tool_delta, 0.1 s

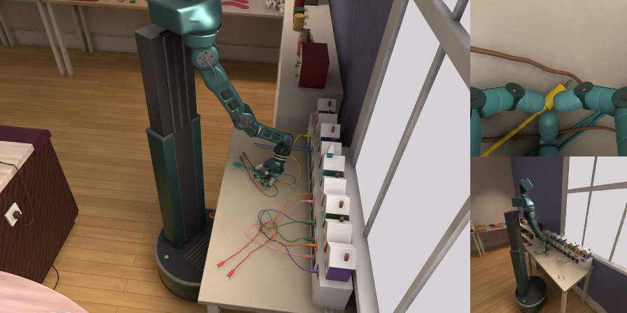R 139 1303 1264, -55 83 7, -30 -28 91, 10, tips 0 -13 136, 12 7 136, -11 6 135. Base. Camera 1309, 1 67 74, 100 -2 0

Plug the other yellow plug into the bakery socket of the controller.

R502499504500501500494t500503500i497499500m502499501 B500500500
